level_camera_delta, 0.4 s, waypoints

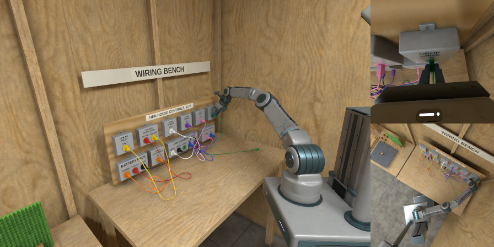R 205 431 1495, -40 82 40, 70 0 71, 12. Base. Camera 658, -2 31 95, 100 5 0

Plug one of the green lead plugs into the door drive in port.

R499500502501500501488 B500500501
